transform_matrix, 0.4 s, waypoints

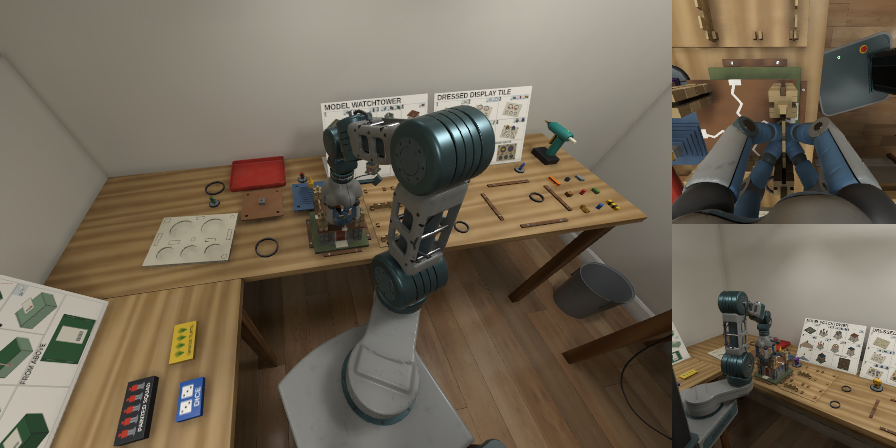R 460 -123 122, 0 0 -100, -46 89 0, 6, tips 0 -13 156, 12 0 156, 0 13 157, -13 0 157. Base. Camera 9 127 706, 57 -30 -76, -46 -89 0
matrix: -0.890 -0.457 -0.002 0.460 -0.457 0.890 0.001 -0.123 0.001 0.002 -1.000 0.122; gripper: 0.006; thumb: 0.000 -0.013 0.156; index: 0.012 0.000 0.156; middle: 0.000 0.013 0.157; ring: -0.013 0.000 0.157
base: 0.000 0.000 0.000

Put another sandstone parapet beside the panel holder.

matrix: -0.890 -0.456 0.000 0.459 -0.456 0.890 0.001 -0.129 0.000 0.001 -1.000 0.184; gripper: 0.000; thumb: 0.000 -0.007 0.153; index: 0.001 0.000 0.151; middle: 0.000 0.001 0.151; ring: 0.000 0.000 0.150
